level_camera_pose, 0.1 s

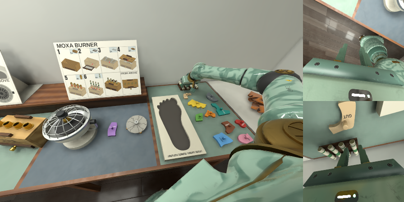R 248 450 618, -8 85 52, -99 -1 -13, 29. L -462 246 -26, -1 100 -1, 94 2 34, 38. Base. Head -32 45. Camera 505, 0 70 71, 100 0 0
R562613404492585552401499487029 L384561243499600499594502534038 B500500500 E500500

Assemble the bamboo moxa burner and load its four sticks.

R562618404493586551401500487029 E501500
